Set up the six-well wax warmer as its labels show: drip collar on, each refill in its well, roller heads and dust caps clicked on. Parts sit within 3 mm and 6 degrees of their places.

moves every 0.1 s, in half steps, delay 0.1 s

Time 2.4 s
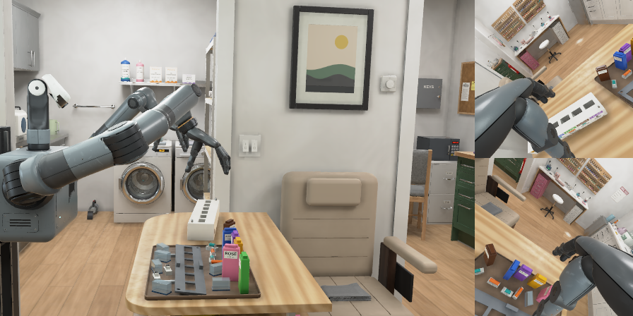C508 R481563641500600500600500505096t517487622i529606624m506607625r482607621e436534554 L440558738500600501400501496096t517513622i529394623m506393625r482393621e351571748

hold
R500494500 L500494500
R500482500e500482500 L500482500e500482500
R498466499e500464500 L498466499e500466500
R498452499e500456500 L498452499e502454501
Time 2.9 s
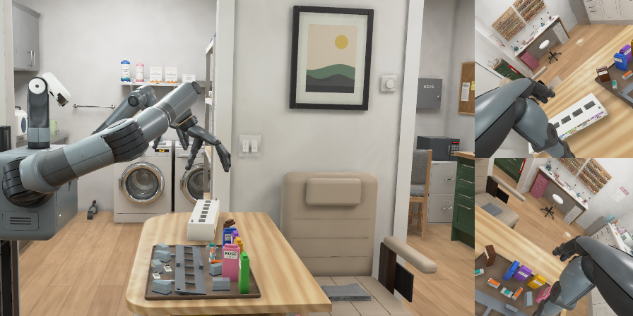C508 R481558641500600499600500505096t517487622i529606624m506607625r482607621e436530554 L440554739500600501400500496096t517513622i529394623m506393625r482393621e351567748

R498448499e499454502 L499448497e502452501
R500452500e499454502 L501452498e502454501
R501458498e500458500 L500458500e500458500
R500460500e500460500 L500460500e500460500
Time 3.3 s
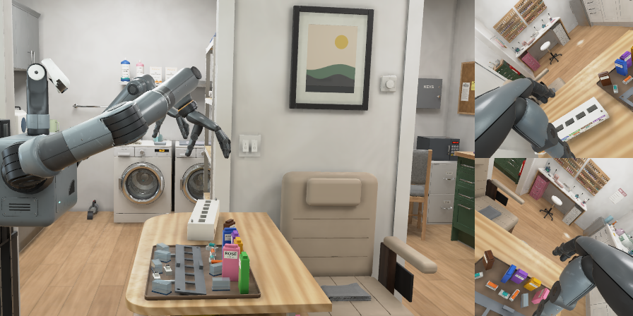C508 R481548641500600499600500505096t517487622i529606624m506607625r482607621e436520555 L440543738500600501400500496096t517513622i529394623m506393625r482393621e352557748

R500466500e501462498 L500466500e498464499
R500480500e501472496 L500480500e494476500
hold
hold
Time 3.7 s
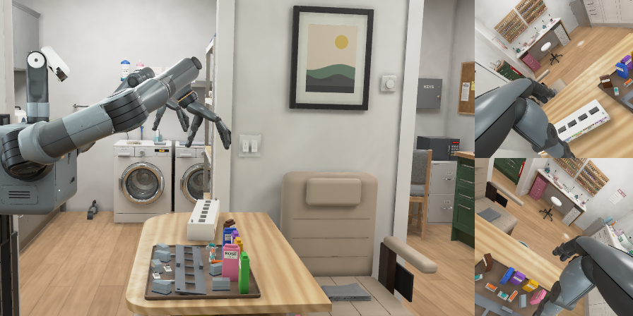C508 R481543641500600500600500505096t517487622i529606624m506607625r482607621e436514554 L439538738500600501400501496096t517513622i529394623m506393625r482393621e351551748

hold
hold
hold
B505500500
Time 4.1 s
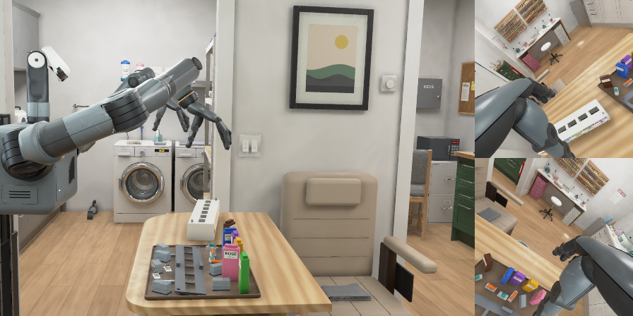C508 R481543641500600500600500505096t517487622i529606624m506607625r482607621e436514554 L440538738500600501400500496096t517513622i529394623m506393625r482393621e351552748

B516500500
B526500500
B527500500
B516500500
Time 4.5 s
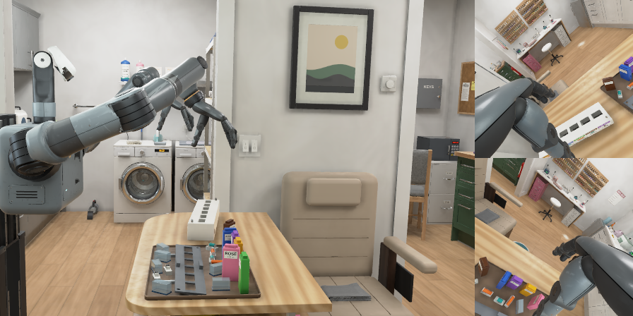C508 R491543641500600500600500505096t517487622i529606623m506607625r482607621e445514555 L449538739501600501400501496096t517513622i529394623m506393625r482393621e360552748

hold
hold
hold
hold
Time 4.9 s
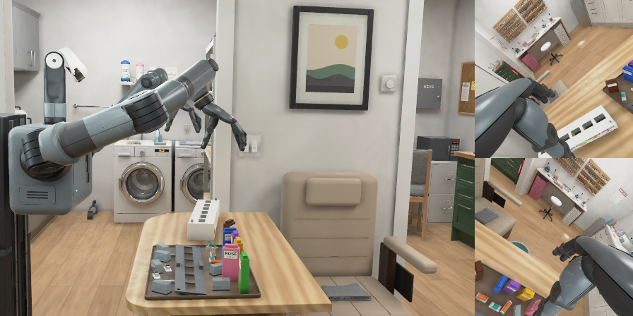C508 R490542641500600500600500505096t517487622i529606623m506607625r482607621e446514555 L449538739501600501400501496096t517513622i529394623m506393625r482393621e361551749

hold
hold
hold
hold
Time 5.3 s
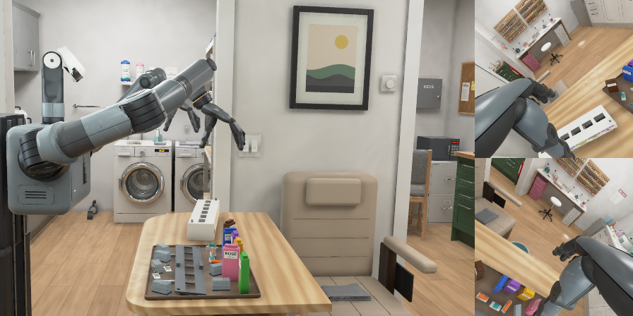C508 R493544641499600499600501505096t517487622i529606623m506607625r482607621e446514555 L451539739500600501400500496096t517513622i529394623m506393625r482393621e361551749

hold
hold
hold
Lr501516502
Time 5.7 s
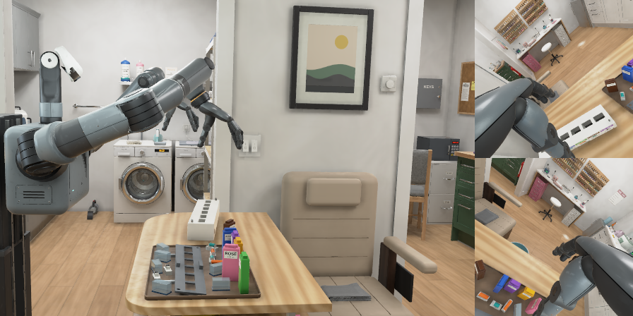C508 R491543641500600500600500505096t517487622i529606623m506607625r482607621e446514555 L449538739501600501400501496096t517513622i529394623m506393625r482393621e361551749

R503502499 Lr504543493
Lr505562466
Lr503548449
Lr501523458
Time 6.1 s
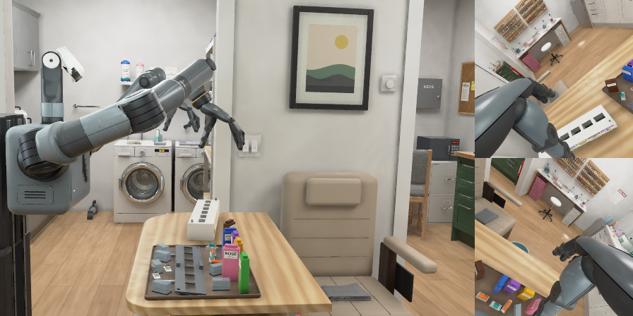C508 R491543641500600499600500505096t517487622i529606623m506607625r482607621e446514555 L450538739500600501400500496096t517513622i529394623m506393625r487456591e361551749

hold
Lr500501493
Lr500500495
Lr500499496e513514501
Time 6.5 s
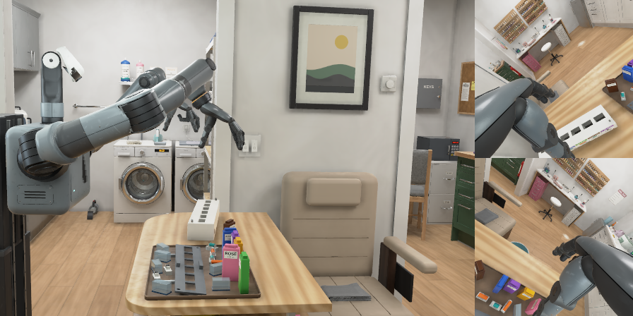C508 R492543641500600499600500505096t517487622i529606623m506607625r482607621e446514555 L450538739500600501400500496096t517513622i529394623m506393625r487460569e361551749

Le528526500
L500500500e537532500
Le539534498
Le545532496
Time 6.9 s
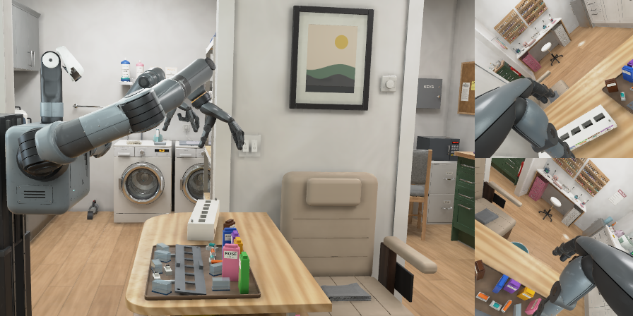C508 R491543641500600499600500505096t517487622i529606623m506607625r482607621e446514555 L450539739501600501400501495096t517513622i529394623m506393625r487460567e368558748

Le548534493
Le549534491
Le549530489
L500500500
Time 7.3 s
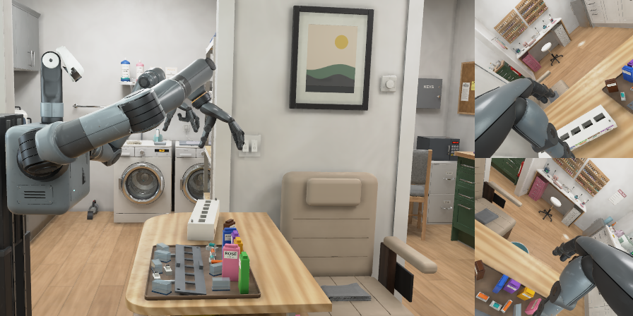C508 R491543641500600499600500505096t517487622i529606623m506607625r482607621e446514555 L450538739501600500400501495096t517513622i529394623m506393625r487460567e379566747

Le510506497
hold
hold
hold
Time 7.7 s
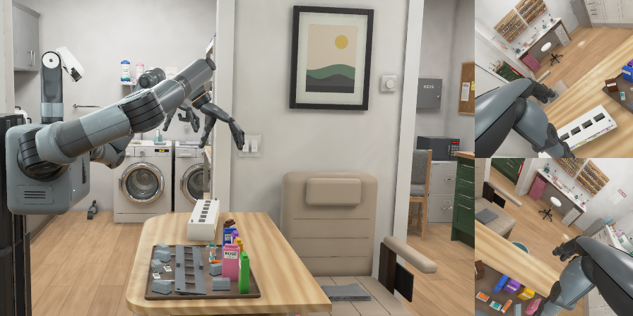C508 R491543641500600499600500505096t517487622i529606623m506607625r482607621e446514555 L450539739501600500400501495096t517513622i529394623m506393625r487460567e380566746

R495500481500502500500 L509490488t500498501i500501501m500502500e493478506
R487500458500506500500 L524486473t500495501i500504501m500505500e485454511
R476500430500510500500 L541508450501498503500t500496501m500505500e464442514
R469498410500512500500 L558536429t500496501i500504501m500505500e461440511
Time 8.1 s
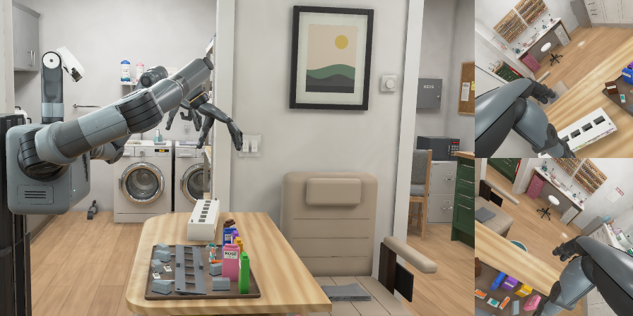C508 R489543633500600499600500501096t517487622i529606623m506607625r482607621e444514547 L455538733499600501400499495095t517509623i529397624m506397625r487460567e376558748

R464498395500512500500 L569558418499498502500
R463500388499514502500 L574568417499498502500
R463502386499514502500 L574574417499498502500e524456499
R463500388499514502500 L567574417499498502500e522444498
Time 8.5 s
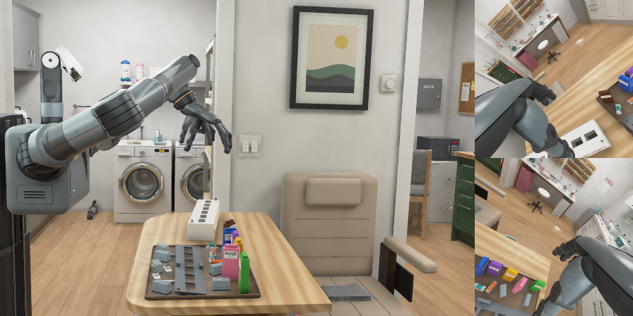C508 R481543609500600500600500491096t517487622i529606623m506607625r482607621e434516527 L470552715496600501400496494090t517507623i528400625m506400625r487460567e376546749

R465500398499514502500 L553570422500498500500e524436493
R467500405499512502500 L541564430498496499500e543484494
R466498407499512502500 L538564427498496499500e571548496
R466498401500514500500 L535576413497498501500
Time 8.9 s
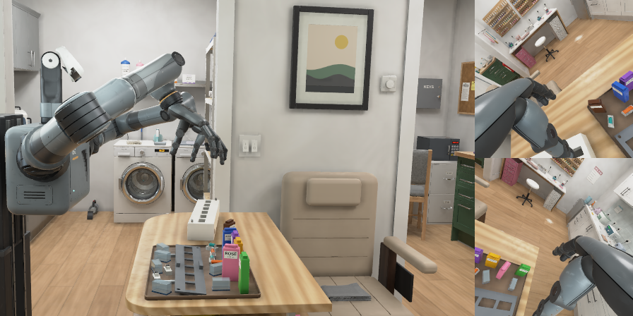C508 R473543587500600500598500481096t517487622i529606623m506607625r482607621e418517510 L480567698495600500400495492090t517507624i528400625m506400625r487460567e387543748

R466500392499514502500 L528584403499500502500
R462500384499516502500 L515582398501500503500
R458500382500516500500 L498580396501498503500
R459500387500514500500 L485580397499498502500
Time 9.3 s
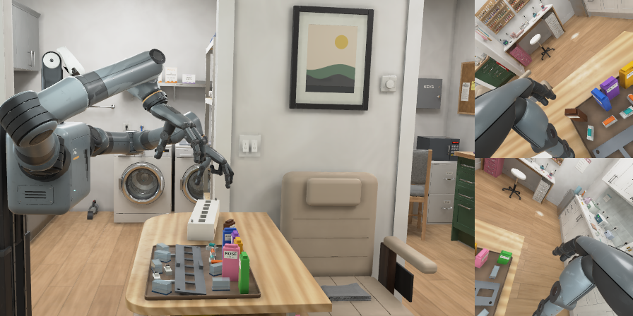C508 R465543562500600500595500470096t517487622i529606623m506607625r482607621e390518499 L484585676492600500401492491090t517507624i528400625m506400625r487460567e404557741

R460498389499514502500 L474580402499498502500
R461498388499516502500e368504512 L467580405
R463498386500516500500e380510521 L464580406501500503500
R461500386500516500500e395514527 L464582406500500504500
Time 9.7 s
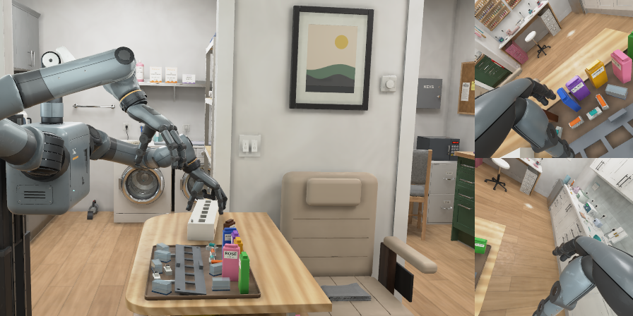C508 R457543538500600500591500460096t517487622i529606623m506607625r482607621e360518502 L477603655490600500401490490090t517507624i528400625m506400625r487460567e415570732

R463500388500514500500e414516528 L466586411
R466500401500514500500e434516525 L469588425499498502500
R472500418498512499500e458524513 L476580445
R481498441498508499500e479526505 L488564471
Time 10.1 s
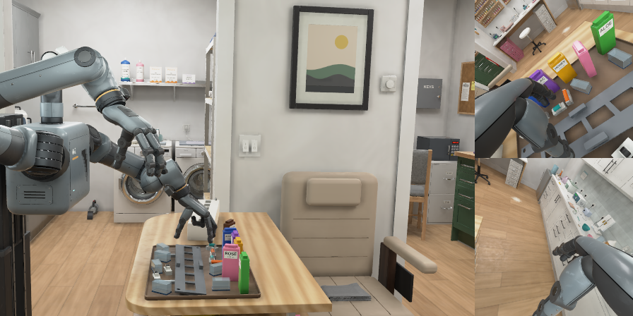C508 R449543515500600501587500450096t517487622i529606623m506607625r482607621e345523507 L470621638488599499401488489090t517507624i528400625m506400625r487460567e420581721

R488500465e488514504 L496542488
R495500485499502502500e496504500 L499518497
hold
L499500502
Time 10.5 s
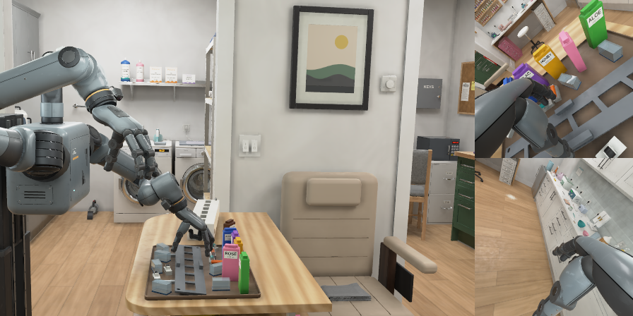C508 R448543510500600500586500449096t517487622i529606623m506607625r482607621e344525507 L469626636488599499401488489090t517507624i528400625m506400625r487460567e419583720

hold
Le495512496
L501500498e480540486
L499500497e467560474
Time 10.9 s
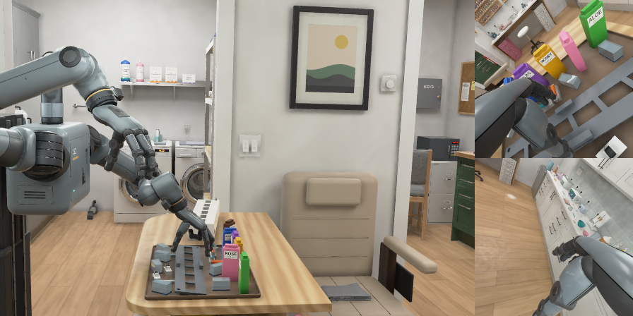C508 R448543511500600500586501449096t517487622i529606623m506607625r482607621e344525507 L469626636488599499401488489090t517507624i528400625m506400625r487460567e417587718

Le459566467
L498502499e457564461
L498502499500502500500e457560457
Le468544466
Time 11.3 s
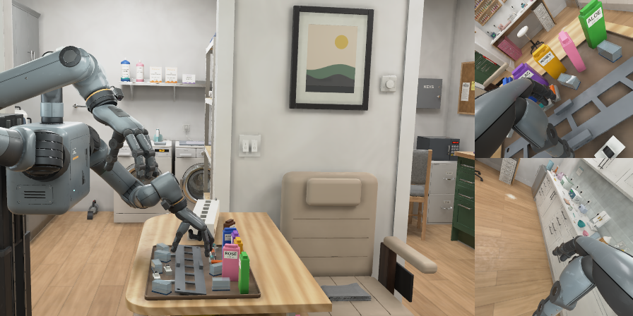C508 R448543511500600500586501449096t517487622i529606623m506607625r482607621e344524507 L469626636488599499401488489090t517507624i528400625m506400625r487460567e408601710

hold
hold
L497500497498500499500
L497504492496500499500
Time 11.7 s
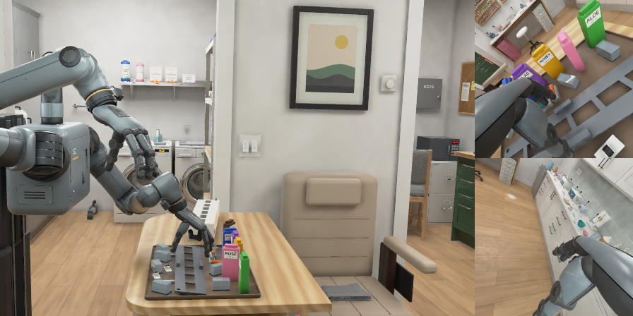C508 R448543511499600500586501449096t517487622i529606623m506607625r482607621e344525507 L469626636488599498401488490090t517507624i528400625m506400625r487460567e406604708

L496518494
L499532497
L500536500
L499534502
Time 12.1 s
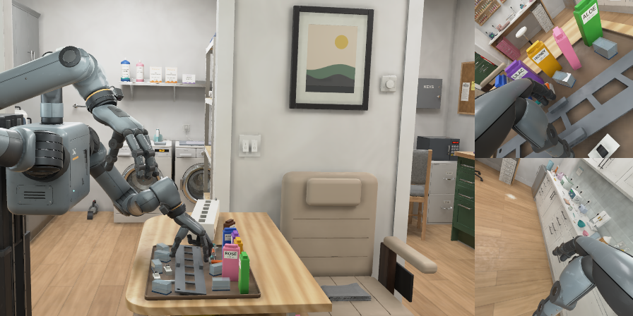C508 R448543511500600500586501449096t517487622i529606623m506607625r482607621e344525507 L469632635489599497401489490090t517507624i528400625m506400625r487460567e404605709

L499522502
hold
hold
L500498500t500497500i500502500m500503500
Lt500494500i500504500m500505500
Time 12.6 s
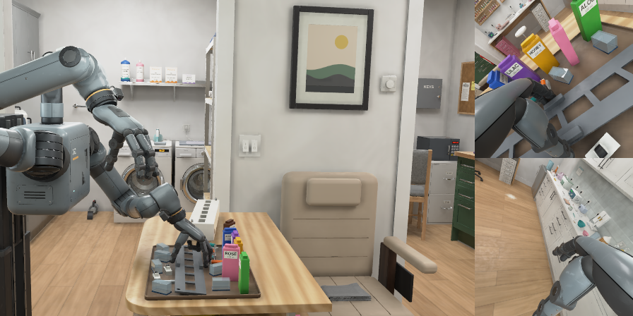C508 R448543511500600500586501449096t517487622i529606623m506607625r482607621e344525507 L469635635489599497401489490089t517506624i528400625m506401625r487460567e403605709

Li500504500m500505500
L500500500t500495500i500504500m500505500
Li500501500m500502500
L500498500t500485501i500505501m500507500r500500498
Lt500475501i499510502m500512500r500500497
L500500500t501472500i499513501m500514499
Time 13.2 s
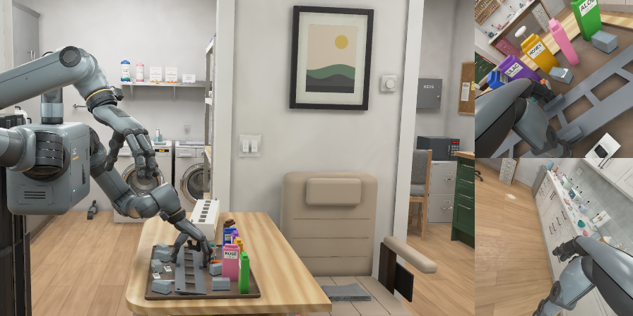C508 R448543511500600500586501449096t517487622i529606623m506607625r482607621e344525507 L469635635489599497401489490079t517500624i528404625m506404624r487459566e403605709

L500500500t501472499i499514501m500516499r500500497
L500494500r500500497
L500476500t502473499
L500452500r500500497
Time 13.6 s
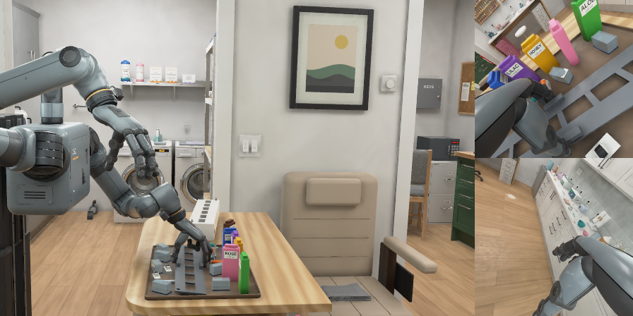C508 R448543511500600500586501449096t517487622i529606623m506607625r482607621e344525507 L469634635489599497401488490078t516499624i528405625m506404624r487459562e403605709

L503424508
L507402524
L515400553499502497500r500499498
L524414581e503470542
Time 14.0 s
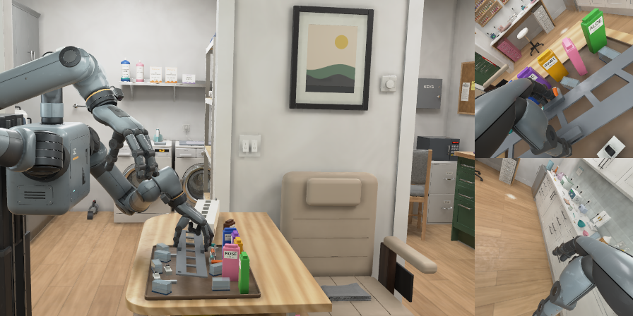C508 R448543510500600500586501449096t517487622i529606623m506607625r482607621e344525507 L470616639489599497401489490078t517499624i528405625m506405624r487459559e407602710

L530436602501504498500
L534458615501504498500r500499498
L534476621499504497500
L533484623
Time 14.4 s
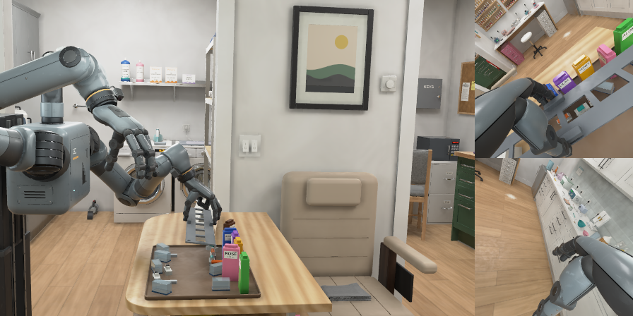C508 R448543511500600500586501449096t517487622i529606623m506607625r482607621e344524507 L477604662491600497401491493078t517499624i528405625m506405624r487458557e401596722

L530488624500502496500
L528488625500504496500
L521488627501504496500
L514488626501502496500
